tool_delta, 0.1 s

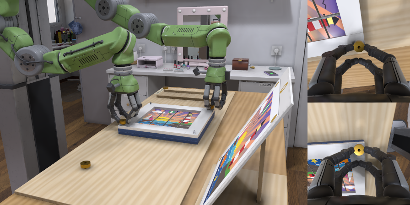R -103 340 960, 0 100 0, -92 0 40, 19, tips 18 -16 146, 18 19 146, -18 5 142, -18 -7 142. L 220 341 1069, 0 100 1, 55 -1 84, 19, tips 19 17 146, 18 -18 146, -18 -6 142, -18 5 142. Base. Camera 400, -1 29 96, 100 3 0

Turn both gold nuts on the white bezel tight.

R503491501500500561485t500515494i500477491m500491495r500509496 L502490500501500557485t499481492i501524489m500512494r500489494 B500500500
